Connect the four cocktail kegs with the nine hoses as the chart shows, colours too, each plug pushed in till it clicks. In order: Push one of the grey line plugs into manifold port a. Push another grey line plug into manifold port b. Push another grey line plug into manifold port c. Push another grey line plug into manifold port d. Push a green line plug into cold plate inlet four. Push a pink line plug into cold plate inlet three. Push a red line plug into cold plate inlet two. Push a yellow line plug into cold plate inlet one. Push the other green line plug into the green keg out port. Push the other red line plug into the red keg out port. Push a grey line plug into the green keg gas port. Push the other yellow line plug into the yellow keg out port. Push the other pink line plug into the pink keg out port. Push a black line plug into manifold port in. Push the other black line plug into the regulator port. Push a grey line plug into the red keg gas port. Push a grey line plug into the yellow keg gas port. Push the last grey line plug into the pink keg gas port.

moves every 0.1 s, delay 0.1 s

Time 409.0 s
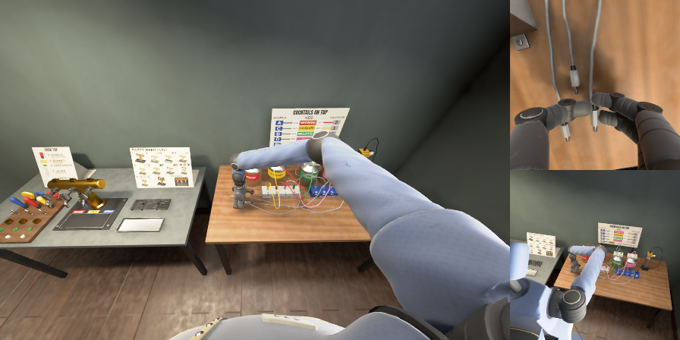C545 R480739412500600500473500404003t500484658i515504660m485516661e565597373

hold
hold
hold
hold
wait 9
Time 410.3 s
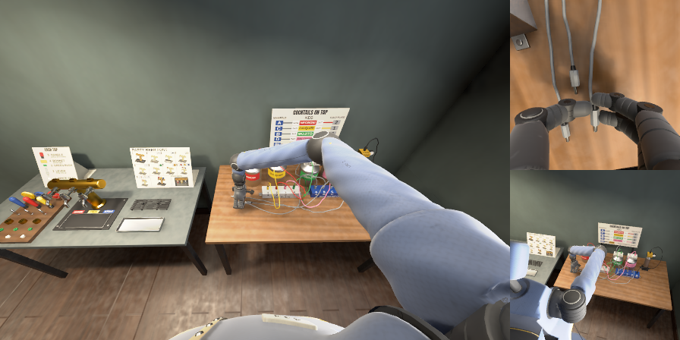C545 R480739411500600500473500404003t500484658i515504660m485516661e565597373

hold
hold
hold
hold
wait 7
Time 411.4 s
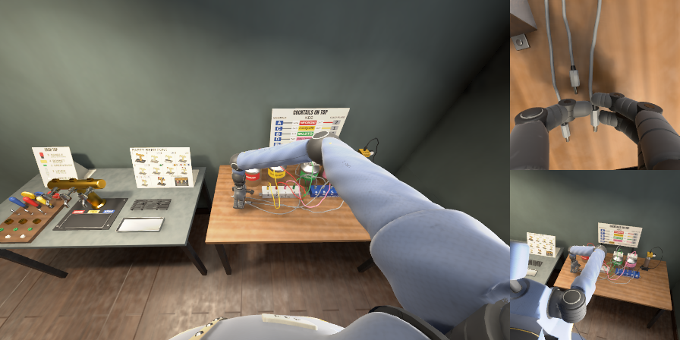C545 R480739412500600500473500404003t500484658i515504660m485516661e565597373

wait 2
R499484503505498497500
R499470506509496495500
R498463507513494496500
R499465506516492497500
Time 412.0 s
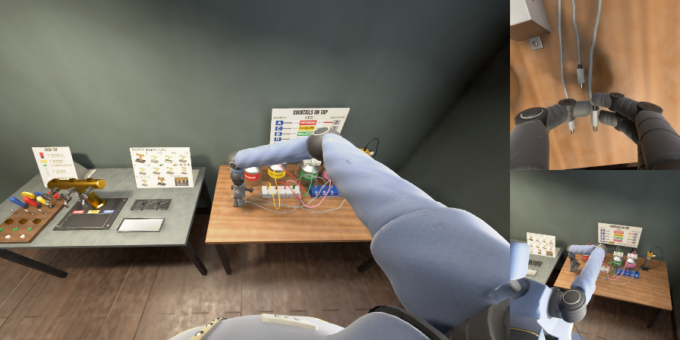C545 R479735413502600505476505403003t500484658i515504660m485516661e565592374

R500466505516491499500
R499470504515490502500
R500473505514489504500e524480501
R500475505514488504500e527481500
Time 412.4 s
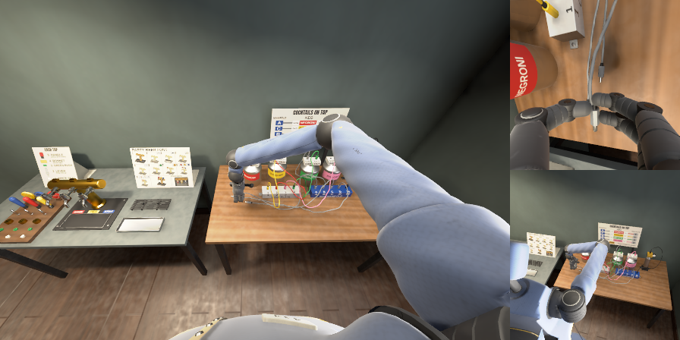C545 R480719417501595530489530405003t500484658i515504660m485516661e572581376

R500476505513486504500e530482499
R501478505512485504500e530485497
R501480507512485504500e531487496
R500481509512485504500e528488495
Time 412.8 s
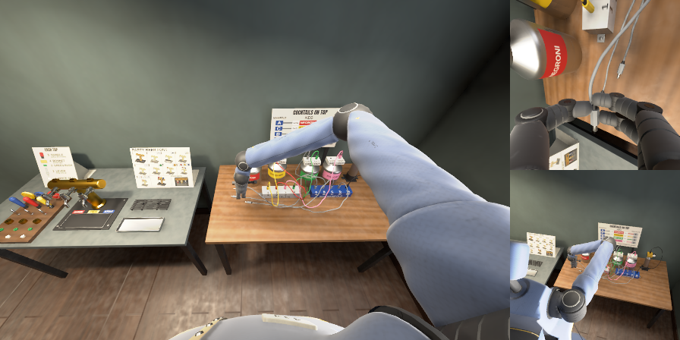C545 R480709420488588547505548412003t500484658i515504660m485516661e583572376

R500482510512485502500
R501483510512485501500
R500484510512486499500e528504493
R501485511513487498500e527510492
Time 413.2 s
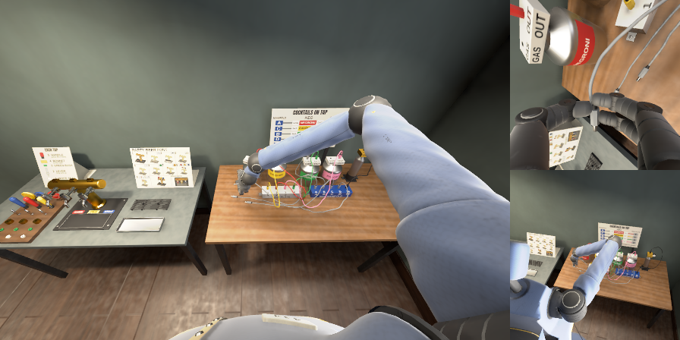C545 R480702425474578557522562425003t500485658i515504660m485516661e593566375

R500486510514487497500e524512492
R500487511515488495500t500516490e518510494
R500488511515490493500e513512495
R499488511515491492500m500484491e508512496
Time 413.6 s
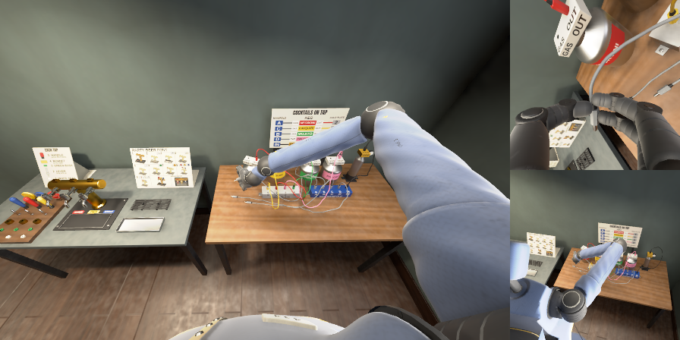C545 R480696429467569565536572441002t500485658i515504660m485515661e602570372

R498488511515493491500e505513497
R499488511515495490500e497508500
R499488511515497489500e489503503
R498487511515499488500e488506503
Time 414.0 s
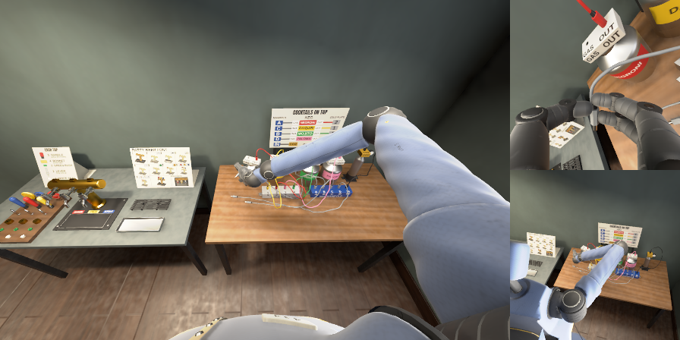C545 R480691435467558574552577463002t500485658i515504660m485515661e604573371

R497489509514500487500e482504505
R498490509513502486500
R498488510512504485500
R497488510511505485500
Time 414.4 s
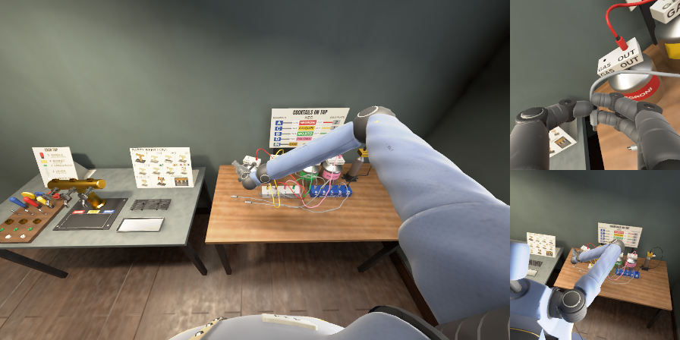C545 R480686441477546586569570481002t500485658i515504660m485515661e596574373

R497489510510506485500
R497489509509508485500
R497489509508509485500
R497490510507510484500
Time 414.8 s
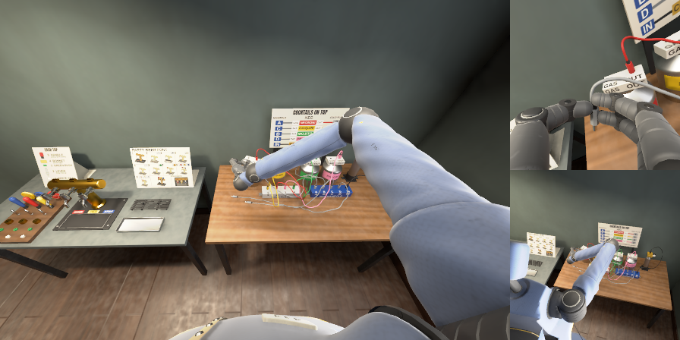C545 R480681446493535593581556485002t500485658i515503660m485515661e587577375

R497489510507511484500
R497490510506512485500
R497490511505512486500
R497490511504513486500
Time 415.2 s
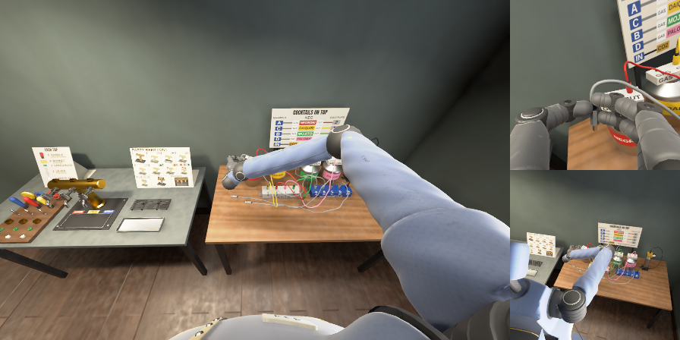C545 R480676451515526595589538476002t500485658i515503660m485515661e580593373

R499490512503514486500
R500492512503514487500
R502493513502514487500
R503494514501515488500
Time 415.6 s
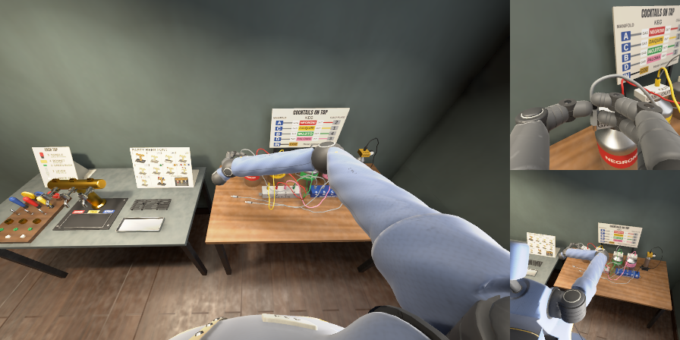C545 R480673457535518592589522461002t500485658i515503660m485515661e569607370

R504496515501515488500
R507498517501514489500
R515502523501509493500
R521507527500504498500
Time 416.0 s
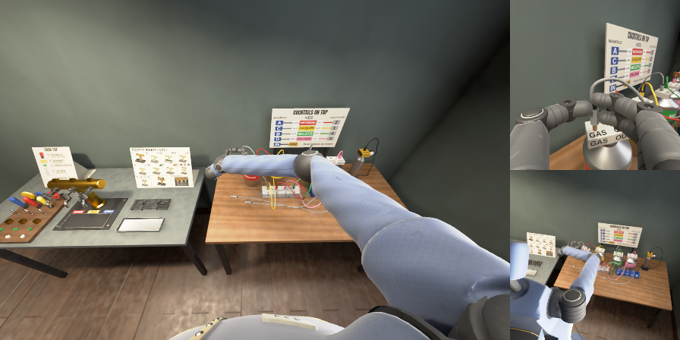C545 R484671464559508580580506441002t500485658i515503660m485515661e554614367

R520512523500501500500
R513513515
R505508507
R500501501
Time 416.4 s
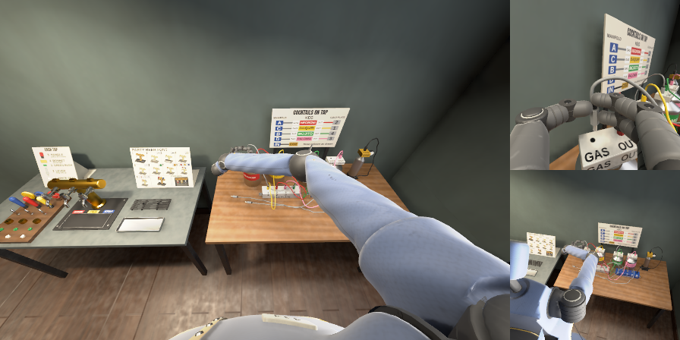C545 R492676474563506578578504437002t500485658i515503660m485515661e550613367

Rt500515491i500488493m500485492
Rt500512494i500491495m500488494
hold
hold
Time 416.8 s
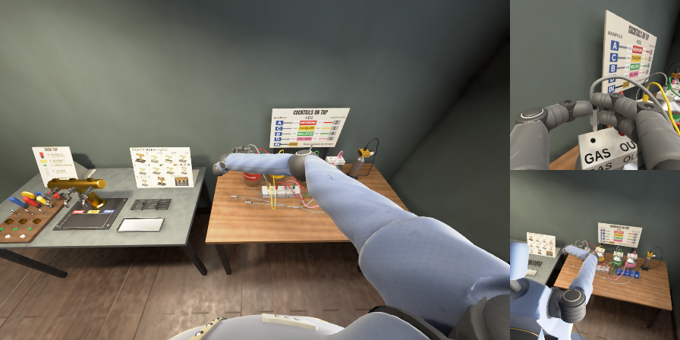C545 R492677475562506578578504438002t500485658i515503660m485515661e550613367

Rt500512493i500490494
hold
hold
hold
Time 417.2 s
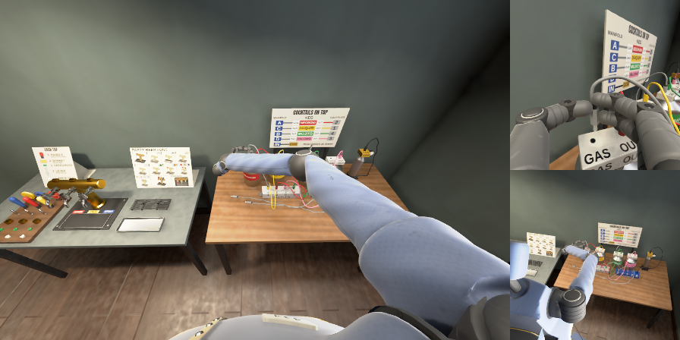C545 R492677475562506578578504438002t500485659i515504660m485515661e550613367

hold
R498498498
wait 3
R498502499501500501500
R498506499501500503500
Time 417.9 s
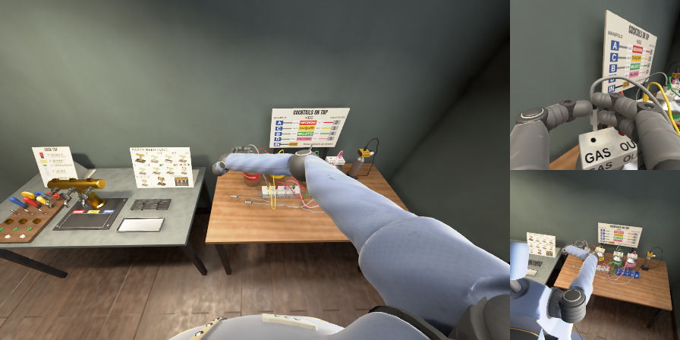C545 R492677475562506578578505438002t500485659i515504660m485515661e550613367

R498508498501500503500
R499507498500500503500
R499506499500500502500
R499504499
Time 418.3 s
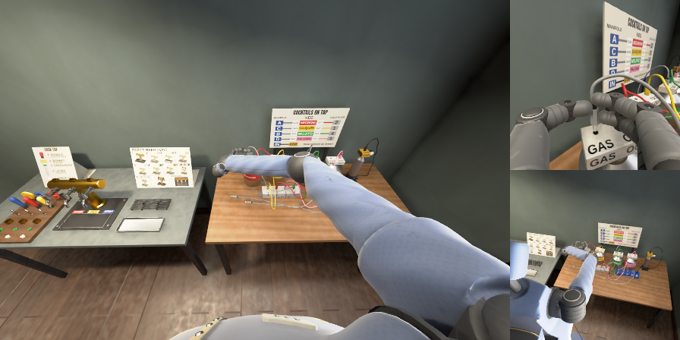C545 R491681475562509578578509438002t500485659i515504660m485515661e549614366

R499505498
R499505498
R499506498
R499506498t500513492m500487493
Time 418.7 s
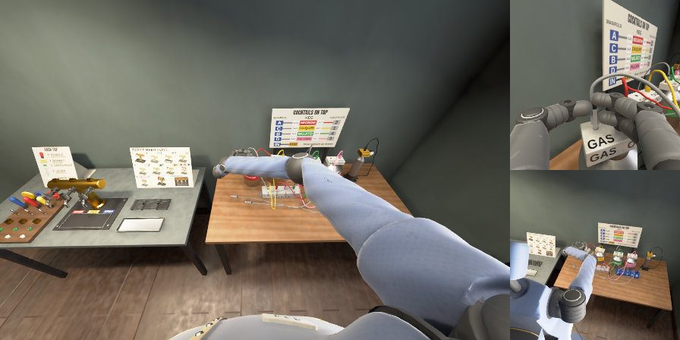C545 R491683475562508578578509438003t500485659i515504660m485515661e548615366

R499508498t500515491i500488493m500486492
R498509499t500516490i500487492m500484491
R498510498t500517489i500486491
R499511498t500517490
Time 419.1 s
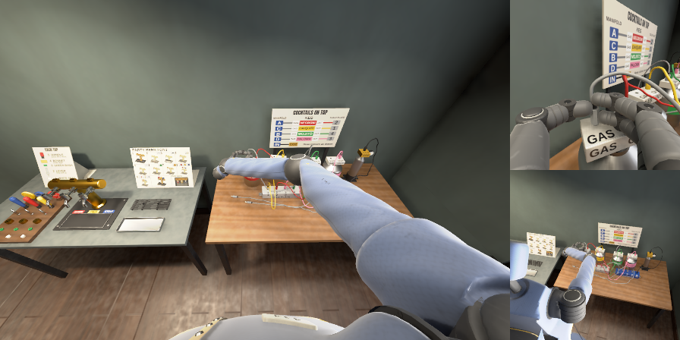C545 R491686475562508578578509438002t500485658i515503660m485515661e546616366

hold
hold
R499503499
R499499499
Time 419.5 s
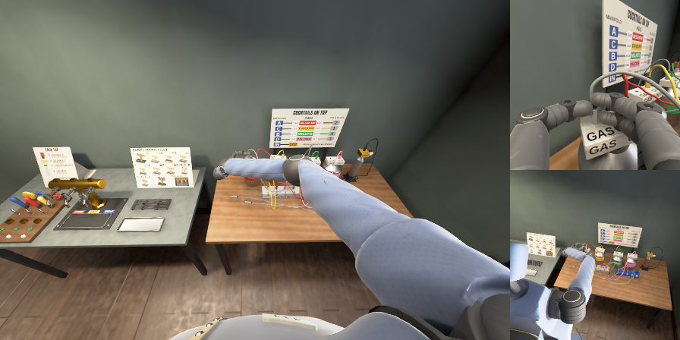C544 R491687476562509578578509438002t500485659i515503660m485515661e545617366

R499499499
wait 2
R498499498
Rt500510497i500496499m500491498
R498499498t500490509i500517508m500508506
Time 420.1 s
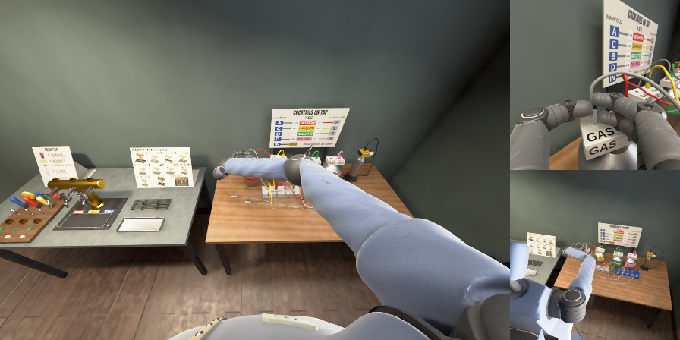C545 R491686475562509578578509438002t500485659i515503660m485515661e546616365

R497499497t500473514i500529512m500521510
R493497491t500470512i500534511m500529511
R487493484t500477506i500531508m500528508
R480490475t500491501i500517503m500520505
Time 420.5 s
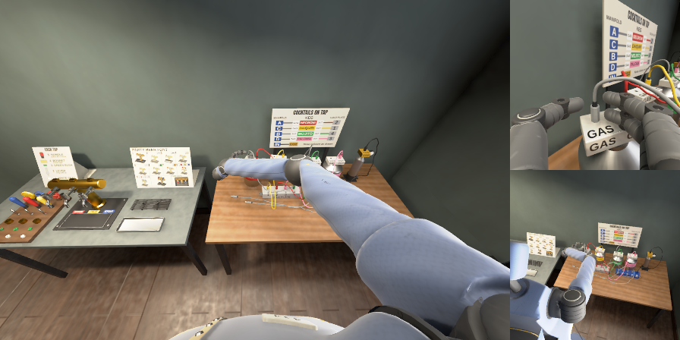C545 R490686474562509578578509438032t500470669i515522670m485526669e546617365

R475488468500500500500m500505501e499506497
R472488463497497502500t500499500m500498500
R473488460493494504500m500495499
R478487457491492505500
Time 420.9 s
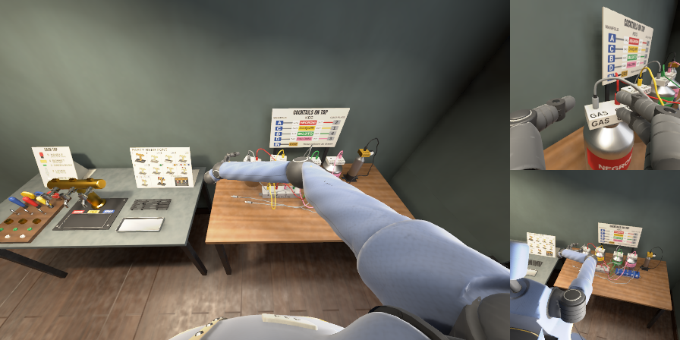C545 R480682460560512579579509439069t500455673i515544674m485548675e549619364

R481487455490490506500
R485488454490490506500
R487488455491491506500
R488489460492492504500
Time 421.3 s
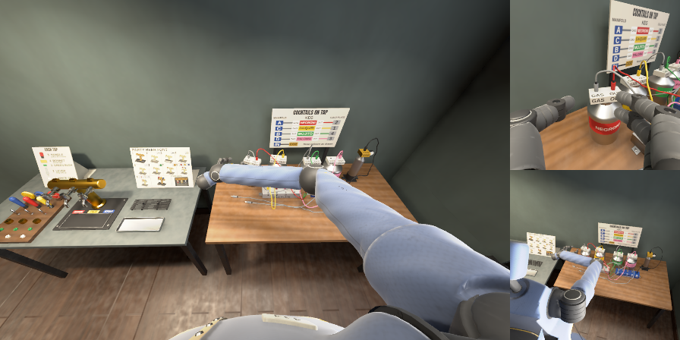C545 R472678444548527584585508449068t500454673i515544674m485545674e563627361

R490492467494494503500
R494496481
hold
R499499499
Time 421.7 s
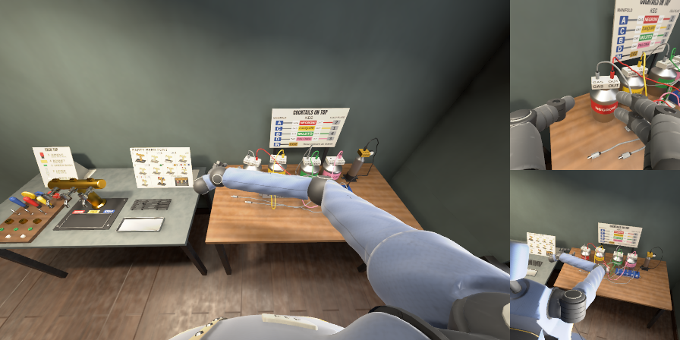C545 R468674429536539584590509457068t500454673i515544674m485545674e569635356

hold
hold
R500505496502494505500t500506493i500491487m500491487
R500511494503489511500t500512487i500488486m500487486
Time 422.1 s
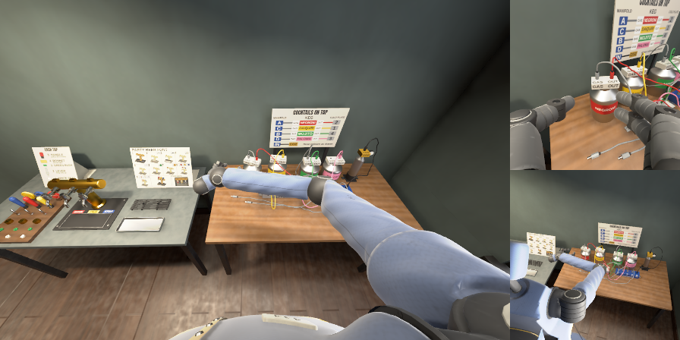C545 R468674428537539584590508457068t500454673i515544674m485545674e569635355

R502513495502487513500t500512487i500489488m500489488
R501512496501487513500t500508491i500490495m500490495
R501512496499487514500i500491498m500491498
R501512496498488515500t500502499i500494500m500494500
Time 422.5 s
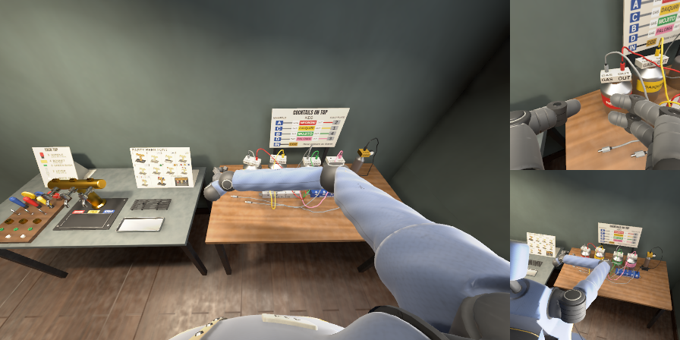C545 R467680426515539591593526474041t500467660i515531661m485531661e581620363

R501512497496488515500t500504500i500496500m500496500e520439518
R501511498494489515500t500505500e515443514
R502511497493489515500t500499500e511448511
R502511498492490515500t500500499i500496499m500496499e509455508
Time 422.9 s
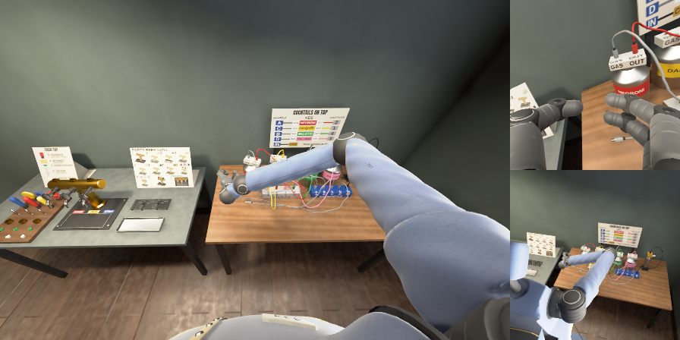C545 R467686425490543590588545488031t500471658i515525660m485524660e587593372

R502512499490492515500t500501500i500499500m500499500
R501511500489493514500t500506499i500497499m500497499
R502511500488495514500t500503501i500502500m500502500
R501512500487497514500
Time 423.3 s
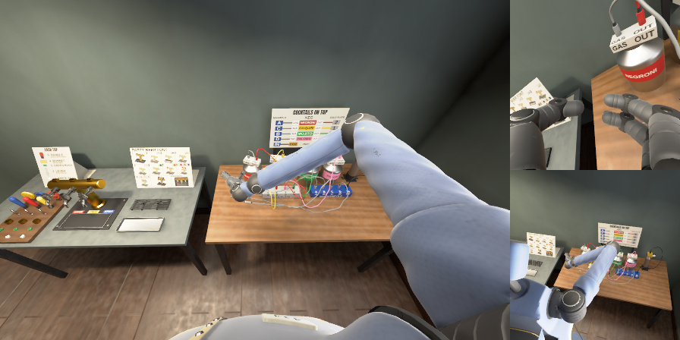C545 R468692425470550581578562490027t500473658i515522660m485522660e592580373

R501513500486499513500
R500512501486501511500
R499512500485504510500
R499511500485506509500
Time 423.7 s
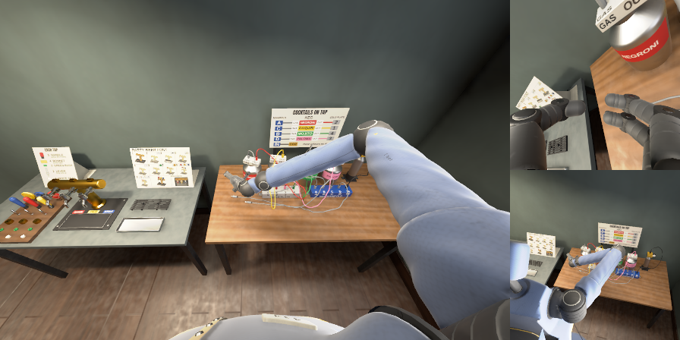C545 R467698425459558570565572477028t500474659i515524660m485524660e601585370

R499512500485508507500
R499511501486510505500
R499511500486512503500
R498510500487513502500e486512501
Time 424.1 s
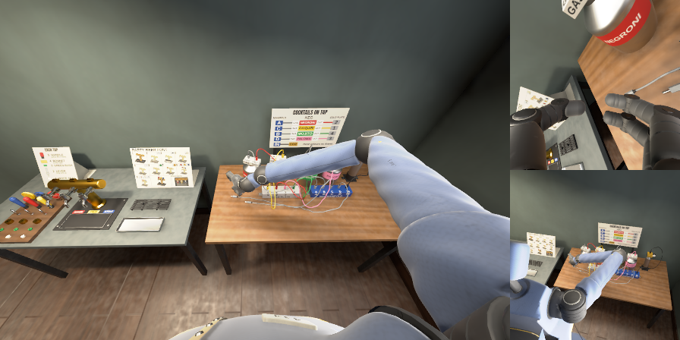C545 R467703425460567562554572457028t500474659i515524660m485524660e604593367

R498511500488514500500
R498510500488514499500
R498511500489514498500
R498511500489515497500
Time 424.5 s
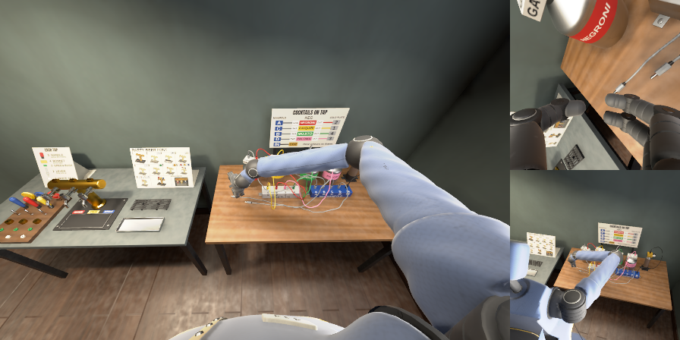C545 R468709425471579554539562432028t500474659i515524660m485524660e598598368

R498510501489515496500
R497510501489515496500
R497511501489514495500
R497511501488514495500
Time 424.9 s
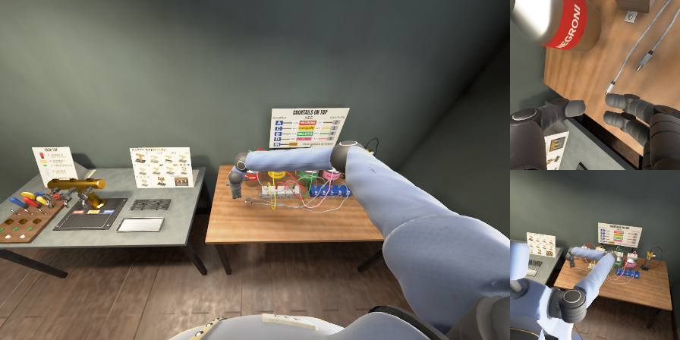C545 R468715426485588545525548416028t500474659i515524660m485524660e585604368

R497512501488513495500
R498513501487512495500e457499504
R498513501486512496500e458499503
R498512502486512498500e461503501
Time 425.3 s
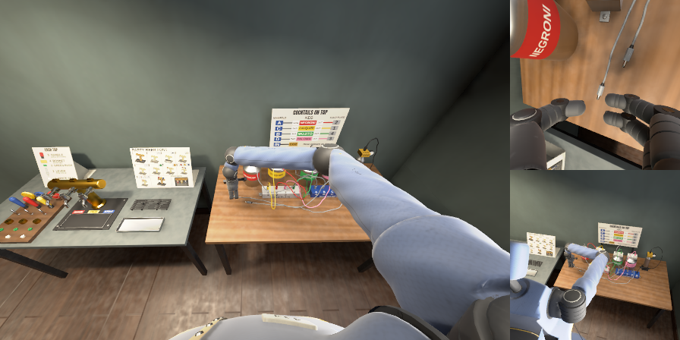C545 R468721426498595530510530405028t500474659i515524660m485524660e570607369

R499516500485510499500
R499515501485509501500
R500517500488507502500
R500517500492505502500
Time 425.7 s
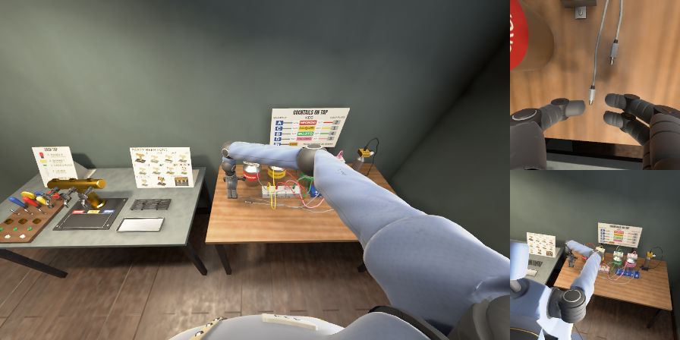C545 R468727426502599510496510401028t500474659i515524660m485524660e556609369

R499510499
R499502499
hold
hold
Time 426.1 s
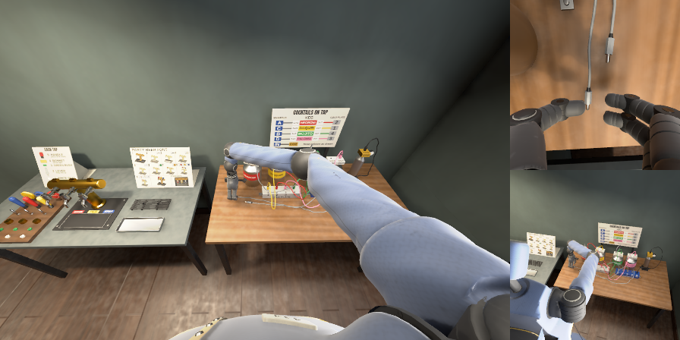C545 R468733426500600500490500401028t500474659i515524660m485524660e552611367

hold
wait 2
R500499500
hold
hold
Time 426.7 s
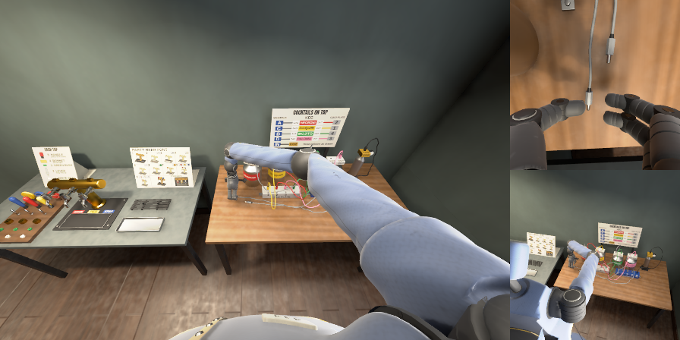C545 R468733427500600500490500401028t500474659i515524660m485524660e552611367

hold
R503508503500501500500
R506518506
R505524506
R502523504
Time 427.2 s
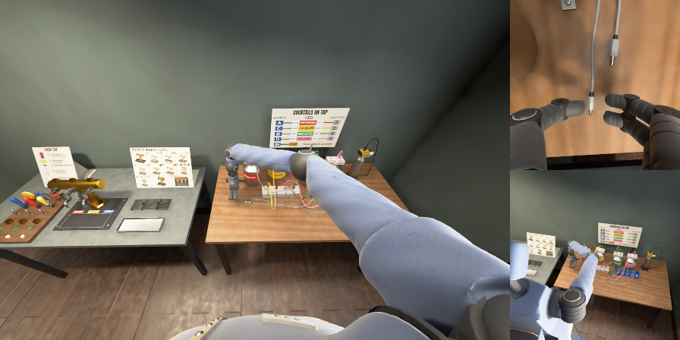C545 R469738428500600500489500401028t500474659i515524660m485524660e550613367

R501519500
R501513499
R500506499
hold
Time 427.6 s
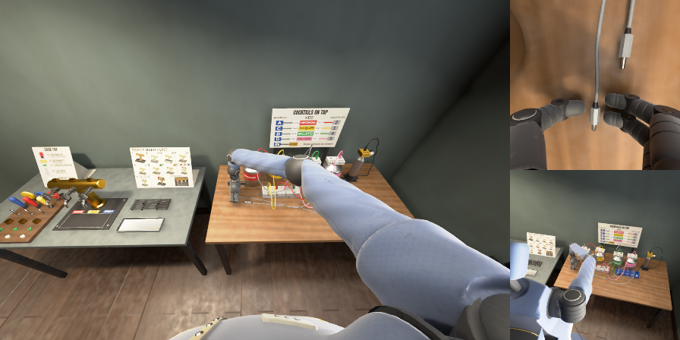C545 R470746430500600500489500401028t500474659i515524660m485524660e546617364

hold
R499500498500501500500
hold
R500500498500500500500m500500501
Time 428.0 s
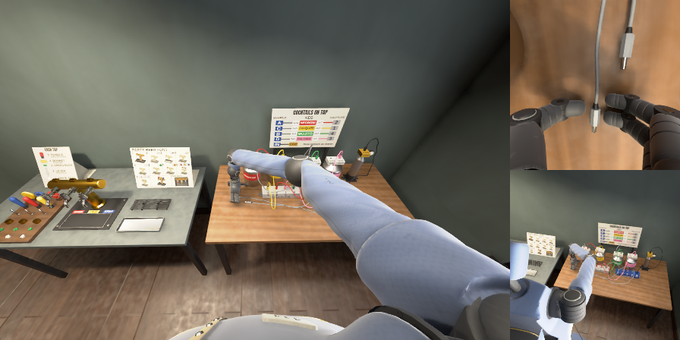C545 R470747430500600500488500401028t500474658i515524660m485524660e546617365

Ri500500501
hold
Rt500504500i500496500m500496500
Rt500505500i500495500m500495500
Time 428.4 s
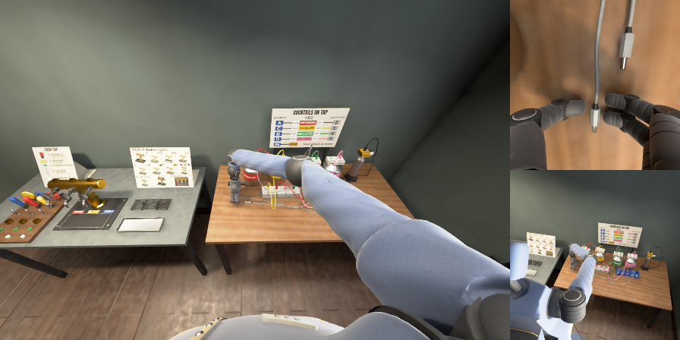C545 R470747430500600500488500401027t500474659i515524660m485524660e547617365

R499500499
Rt500503500i500495500m500495500
Rt500503500i500495500m500496500
Rm500496500
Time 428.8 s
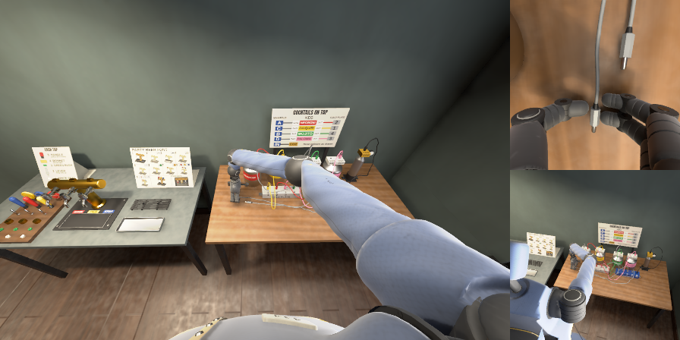C545 R470747430500600500488500401017t500479658i515518660m485518660e546617365

Rt500503500i500496500m500496500
Rt500504500i500496500m500496500
Rt500499500i500496500m500501500
Ri500496500
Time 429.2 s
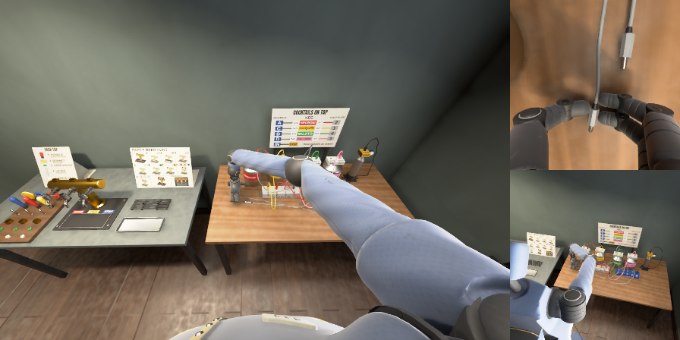C545 R470747430500600500488500401010t500482659i515514660m485515660e546617365

Ri500495500
Ri500495500
Ri500495500
Ri500495500
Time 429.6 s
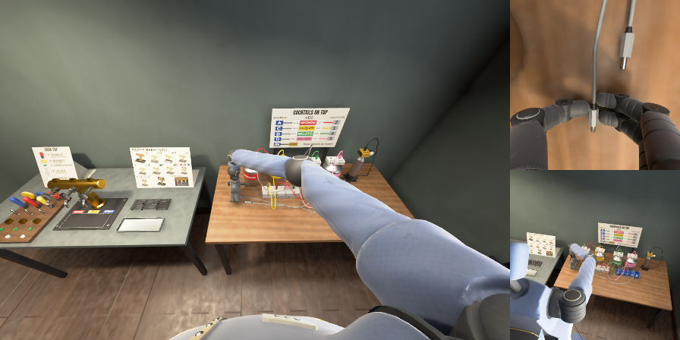C545 R470747430500600500488500401011t500480658i515510660m485517660e546617365

Ri500495500
Ri500495500
Ri500495500
Rt500508497i500496497m500496498
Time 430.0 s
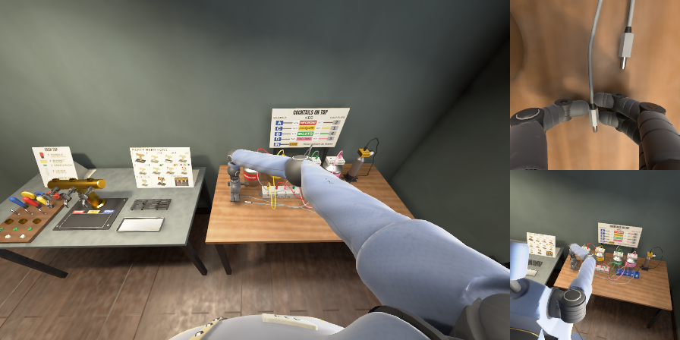C545 R470747430500600500488500401010t500479658i515506660m485517660e546617365

Rt500514494i500492495m500490496
Rt500519490i500488491m500486493
R500498498
R499493498i500488492
